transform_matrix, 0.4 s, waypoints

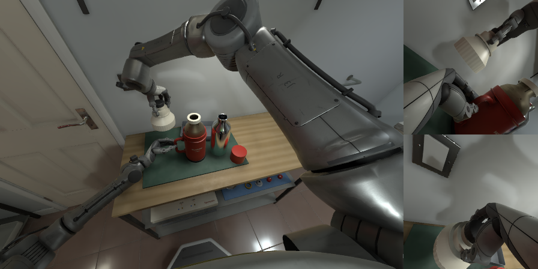R 721 80 1107, -1 0 -100, 90 -43 0, 62, tips 13 14 134, 25 92 135, 6 91 135, -11 85 132. L 603 38 963, 1 -100 0, -100 -1 0, 8, tips 16 -36 134, 23 -60 135, 7 -61 135, -11 -60 131. Base. Head -11 46. Camera 137 -13 1497, 68 -14 -72, -19 -98 0
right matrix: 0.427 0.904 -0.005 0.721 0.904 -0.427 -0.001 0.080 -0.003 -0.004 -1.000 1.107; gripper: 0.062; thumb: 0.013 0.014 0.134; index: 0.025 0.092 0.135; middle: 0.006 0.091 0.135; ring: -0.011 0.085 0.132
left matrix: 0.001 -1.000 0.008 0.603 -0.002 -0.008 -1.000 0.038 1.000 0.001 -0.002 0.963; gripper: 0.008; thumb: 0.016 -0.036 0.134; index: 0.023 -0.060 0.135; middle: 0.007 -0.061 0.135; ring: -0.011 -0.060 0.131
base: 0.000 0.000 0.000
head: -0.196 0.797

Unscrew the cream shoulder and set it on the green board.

right matrix: 0.623 0.782 0.005 0.730 0.782 -0.623 0.002 0.091 0.005 0.003 -1.000 1.009; gripper: 0.047; thumb: 0.016 0.058 0.121; index: 0.023 0.064 0.130; middle: 0.007 0.075 0.132
left matrix: 0.001 -1.000 0.007 0.602 -0.001 -0.007 -1.000 0.038 1.000 0.001 -0.001 0.964; gripper: 0.000; thumb: 0.012 -0.077 0.113; index: 0.022 -0.043 0.127; middle: 0.006 -0.048 0.129; ring: -0.012 -0.054 0.129
head: -0.195 0.796
